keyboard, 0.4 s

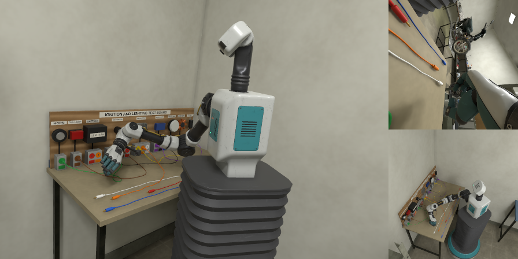R -340 482 1013, -49 77 -40, 43 -18 -88, 9, tips 18 30 107, 18 64 108, 7 44 74, -10 40 66, -22 39 60. Base. Camera 555, 3 22 97, 99 -12 0

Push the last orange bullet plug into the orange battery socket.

> d37 f15 s32 i5 q14 j3
